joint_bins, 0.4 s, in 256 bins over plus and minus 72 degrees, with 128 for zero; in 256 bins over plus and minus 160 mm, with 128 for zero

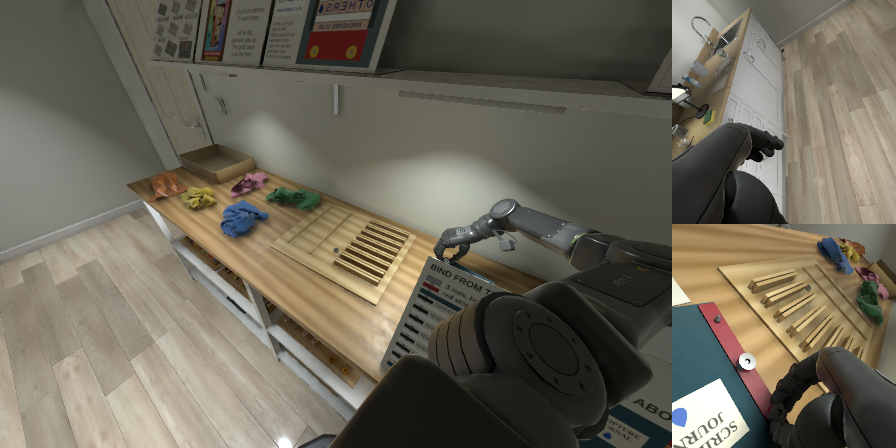R joints 105 115 -120 71 128 -65 -87, 168 -674 64, -1 -1 -100, 87 49 -1, 11, tips 11 34 123, 23 59 124, 8 59 125, -10 43 56, -22 42 51. L joints 98 94 -59 141 83 -105 70, 275 381 344, 0 0 -100, -87 -50 0, 96, tips 15 12 123, 21 -106 124, 4 -106 125, -13 -107 122, -28 -104 102. Torso joints 375. Base. Head -43 39. Camera 51 -60 620, 57 -53 -62, -68 -73 0

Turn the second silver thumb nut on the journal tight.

127 130 129 131 127 132 133 0 131 133 124 127 125 127 127 126 126 128 128 128 128 128 128 128 128 128 128 128 128 128 255 128 128 128 128 128 128 128 128 128 128 128 128 128 128 128 128 128 128 128 128 128
